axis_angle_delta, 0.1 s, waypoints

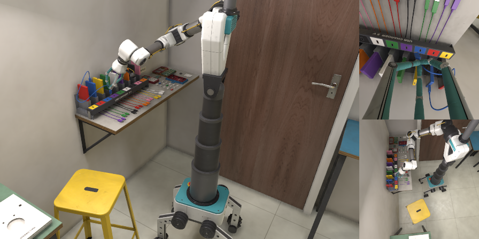R 609 -42 972, 49 -10 -86, 46 88 16, 0, tips 0 -1 199, 5 4 201, -5 4 201. Base. Camera -278 1326 1737, 27 -81 -52, -94 -34 4

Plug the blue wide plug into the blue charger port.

position: 0.0 0.0 -0.1; rotation: 0.50 -0.10 -0.86 29.0; gripper: 3.9; thumb: 0.0 2.1 -1.0; index: -2.9 -1.9 -1.7; middle: 3.1 -1.9 -1.7
base: 0.0 0.0 0.0
